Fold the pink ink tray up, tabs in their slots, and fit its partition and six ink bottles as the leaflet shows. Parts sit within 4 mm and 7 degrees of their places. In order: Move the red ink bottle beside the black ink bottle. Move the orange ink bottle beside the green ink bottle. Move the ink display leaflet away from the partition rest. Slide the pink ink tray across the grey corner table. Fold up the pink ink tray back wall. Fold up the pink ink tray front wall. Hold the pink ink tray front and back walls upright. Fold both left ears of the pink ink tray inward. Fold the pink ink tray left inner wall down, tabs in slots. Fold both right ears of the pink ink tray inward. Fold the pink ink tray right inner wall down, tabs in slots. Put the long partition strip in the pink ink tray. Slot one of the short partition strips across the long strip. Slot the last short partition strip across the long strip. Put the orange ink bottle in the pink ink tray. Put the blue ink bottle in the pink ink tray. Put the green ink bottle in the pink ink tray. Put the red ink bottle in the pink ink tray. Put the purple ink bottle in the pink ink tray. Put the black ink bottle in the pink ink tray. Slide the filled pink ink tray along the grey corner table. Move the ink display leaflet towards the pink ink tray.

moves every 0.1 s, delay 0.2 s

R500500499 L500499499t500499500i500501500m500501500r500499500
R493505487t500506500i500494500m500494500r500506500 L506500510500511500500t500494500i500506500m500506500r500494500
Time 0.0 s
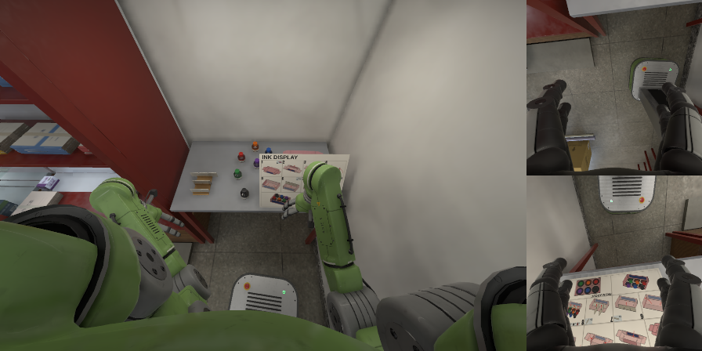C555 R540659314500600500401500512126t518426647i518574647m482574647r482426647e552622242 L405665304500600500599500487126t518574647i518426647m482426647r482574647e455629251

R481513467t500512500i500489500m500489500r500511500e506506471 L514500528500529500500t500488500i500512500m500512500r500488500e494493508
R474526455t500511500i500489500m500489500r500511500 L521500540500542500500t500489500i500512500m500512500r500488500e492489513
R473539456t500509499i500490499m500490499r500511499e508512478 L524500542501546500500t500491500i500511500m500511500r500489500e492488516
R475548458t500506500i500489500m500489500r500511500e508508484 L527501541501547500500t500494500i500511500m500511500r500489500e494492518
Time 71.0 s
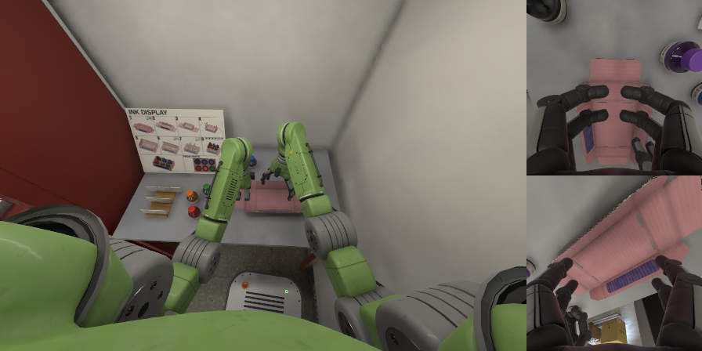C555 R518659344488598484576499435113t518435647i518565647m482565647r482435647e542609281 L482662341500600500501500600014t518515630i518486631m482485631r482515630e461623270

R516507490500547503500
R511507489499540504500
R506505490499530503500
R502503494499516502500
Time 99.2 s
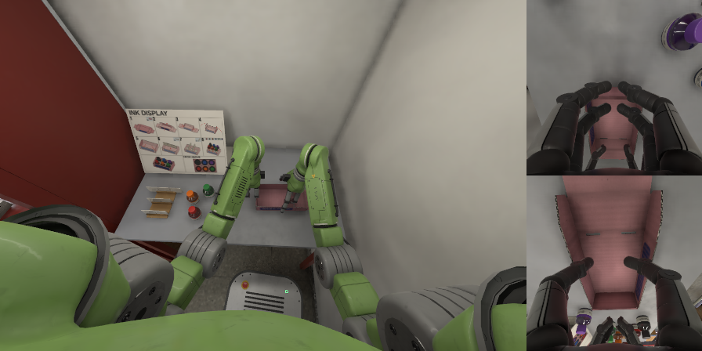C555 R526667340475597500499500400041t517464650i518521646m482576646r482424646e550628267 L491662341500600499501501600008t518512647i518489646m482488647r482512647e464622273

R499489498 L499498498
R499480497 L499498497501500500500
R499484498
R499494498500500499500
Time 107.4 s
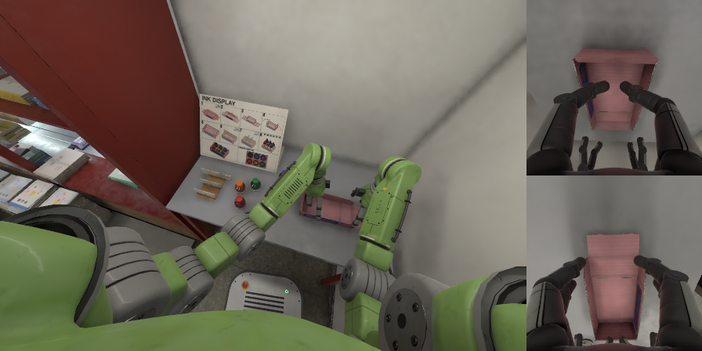C555 R595663321500600500474500404081t518447649i518544649m482564647r482436647e561620255 L555663332523597494527500596013t518515647i518486647m482423645r482577645e488622283

Ri500509499m500504500r500496500
hold
Rt500499500
hold
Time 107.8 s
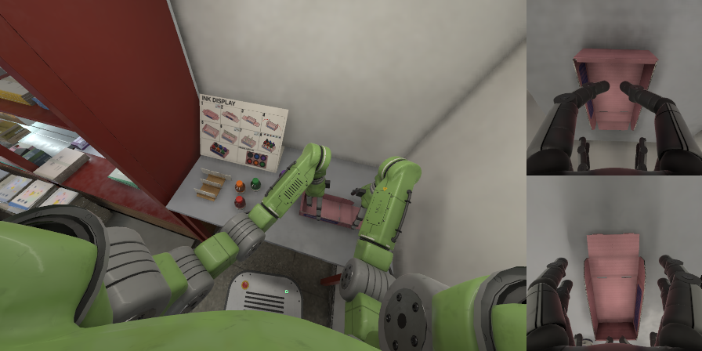C555 R595663321500600500474500404126t518427647i518571647m482574646r482427647e561620255 L555663332523597494527500596013t518515647i518486647m482423645r482577645e488622283

R499500499 L499505499
R501503499501501500500 L499515500
R501503499 L500523500
L500527500
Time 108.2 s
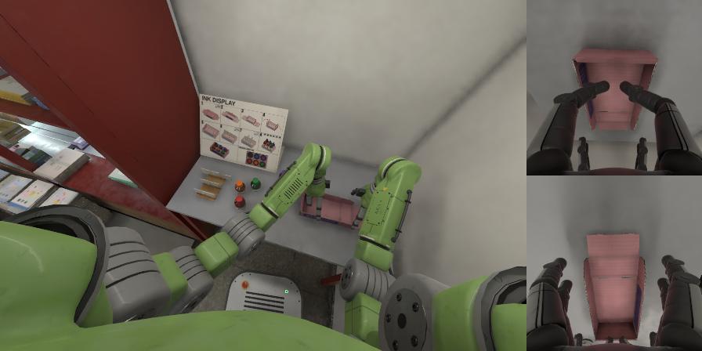C555 R595663321500600500474500404126t518426647i518574647m482574647r482426647e561620255 L555663332523597494527500596013t518515647i518486647m482423645r482577645e487622283

L499525499
L498519499
R499499499 L498510499
L498505499500500500500
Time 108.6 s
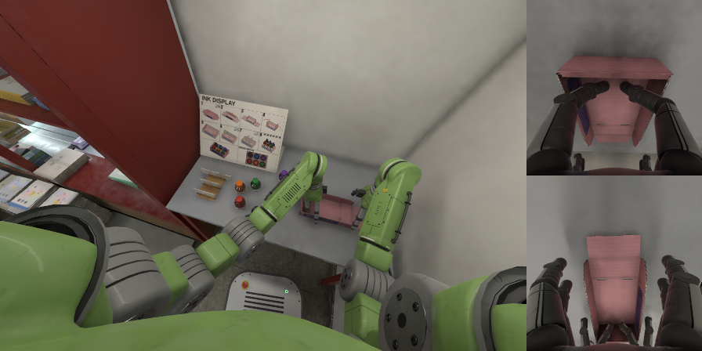C555 R596664321500600500473500404126t518426647i518574647m482574647r482426647e561620254 L555674332523597493527500596013t518515647i518486647m482423645r482577645e487626282

Li500500501
Lt500501501i500499501
Li500499502
Lt500502501m500504500r500496500
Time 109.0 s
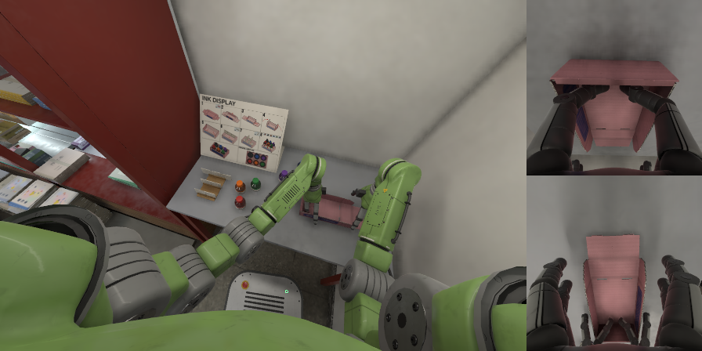C555 R596664321500600501473500404126t518426647i518574647m482574647r482426647e561621255 L556675333523597494527500596013t518514646i518486646m482423645r482577645e487626283

Lm500504501r500496501
Lm500504501r500495501
Li500498502m500506501r500494501
Li500497502
Li500496502m500505501r500494501
Lm500505500r500494500
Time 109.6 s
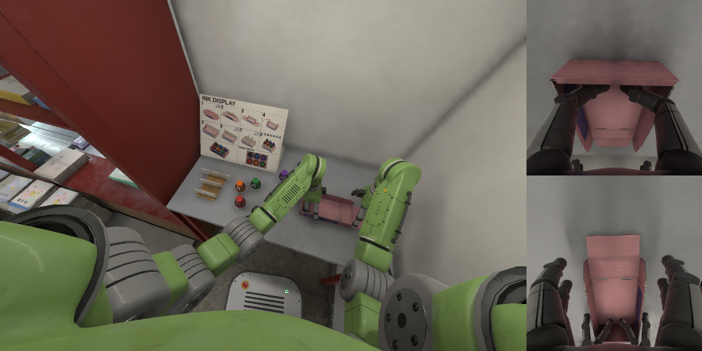C555 R596664321500600500473500404126t518426647i518574647m482574647r482426647e561621255 L556675333523597494527500596012t518515647i518486647m482428646r482572646e487626283

hold
hold
hold
hold
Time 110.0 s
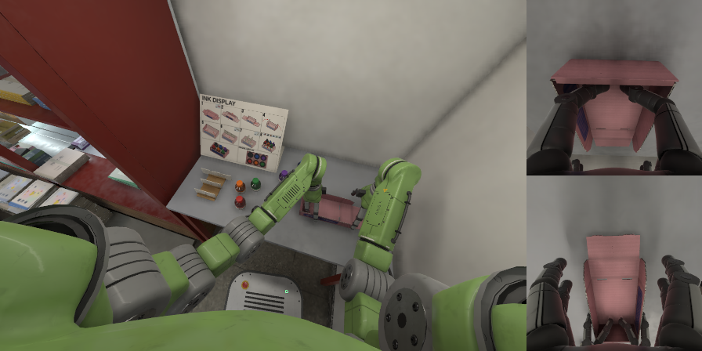C555 R596664321500600500473500404126t518426647i518574647m482574647r482426647e561621255 L556675333523597494527500596013t518514647i518486647m482435647r482563647e487626283

R499514500t500506500i500494500m500494500r500505500
R499527500t500511500i500489500m500489500r500511500
R499526500t500511500i500489500m500489500r500511500
R500514500t500509499i500490499m500489499r500511499
Rt500506499i500490499m500489499r500511499
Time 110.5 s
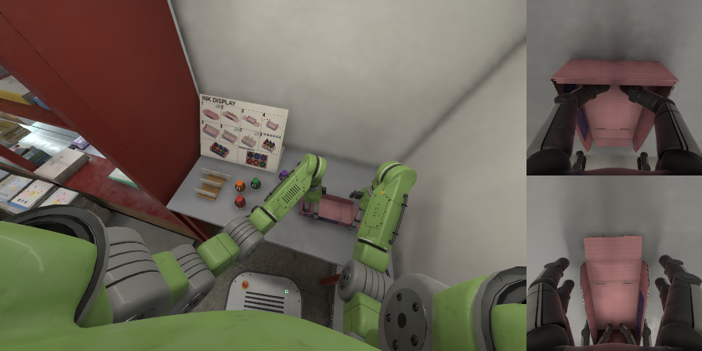C555 R596669321500600500473500404120t518432647i518568647m482568647r482432647e561623255 L556675333523597494527500596013t518514647i518486647m482436647r482563647e487626283

R499501499t500505500i500490500m500489500r500511500
Rt500505500i500489500m500501500r500501500
Rt500507500i500488500r500498500
R498499500t500508500i500489500
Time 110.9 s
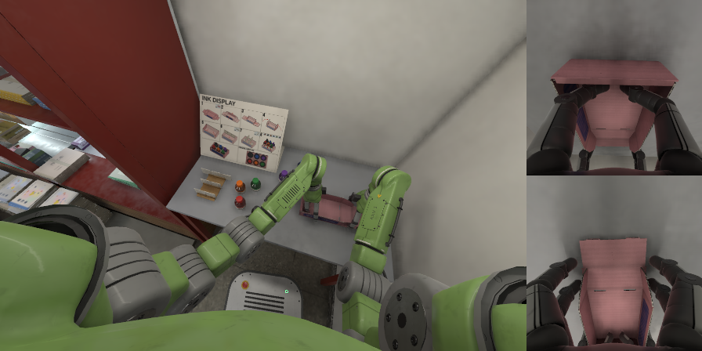C555 R596673321500600500473500404097t518442646i518555647m482556646r482445646e561625254 L556675333523597494527500596013t518514647i518486647m482436647r482563647e487626283

Rt500508500i500489500
Rt500508500i500488500
Rt500507500i500488500
Rt500506500i500488500
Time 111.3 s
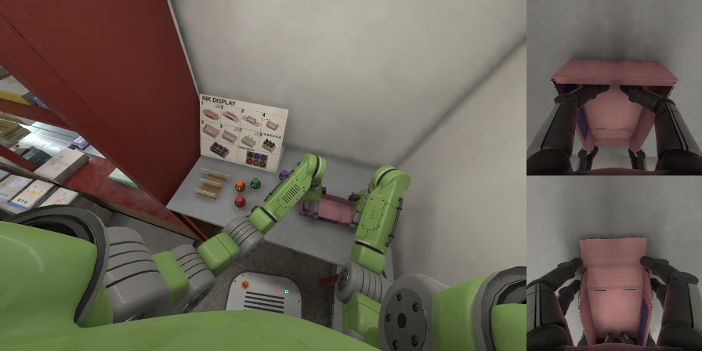C555 R596673321500600500473500404075t518451647i518542647m482559646r482442646e561625254 L556675333523597494527500596013t518514647i518486647m482436647r482563647e487626283

Rt500504500i500489500
R499500500t500504500i500494499
R498500500t500504500i500496499
Rt500508500i500498500
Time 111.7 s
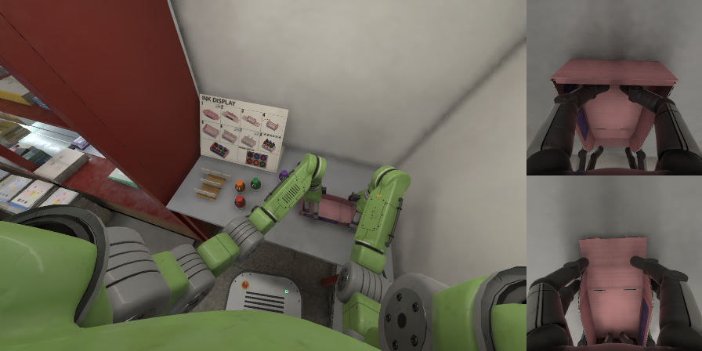C555 R596673321500600500473500404053t518459646i518528647m482559646r482442646e561625254 L556675333523597494527500596013t518514647i518486647m482436647r482563647e487626283

R498499500t500511500
R498499500t500511500
R497500500t500501500i500496499m500495501r500506501
Rt500507497i500483494m500479501r500522501
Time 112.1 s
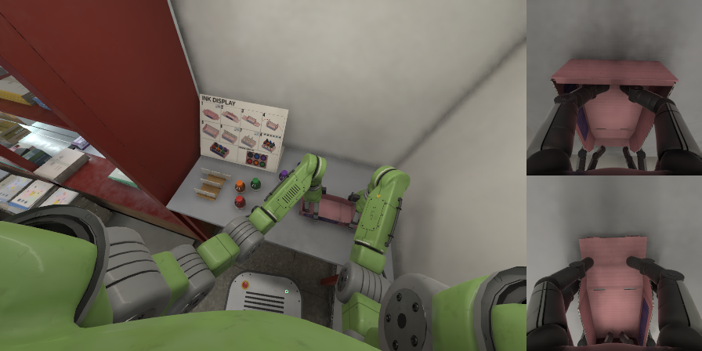C555 R595673321500600500473500404041t518467647i518524647m482560646r482442646e561625254 L556675333523597494527500596013t518514647i518486647m482436647r482563647e487626283

R498500500t500517493i500469486m500461498r500539497
R498499500t500526489i500463479m500451492r500549491
R497499500t500519492i500475485
Rt500517494i500484493m500471488r500528488
